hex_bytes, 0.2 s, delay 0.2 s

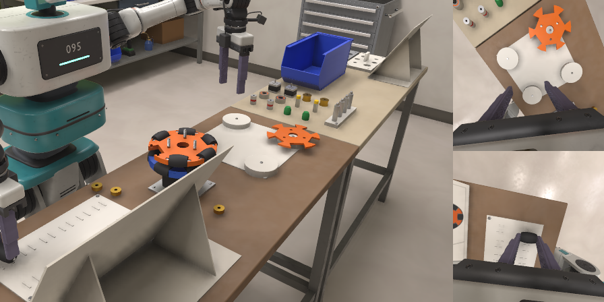R -412 612 674, -4 100 3, -86 -5 51, 43. L 43 468 1284, 0 100 0, 55 0 -84, 87. Base. Camera 1520, 3 48 88, 100 -6 0

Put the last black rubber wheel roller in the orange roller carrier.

6007A671E8048078D1BC7800800800800800800526800800800
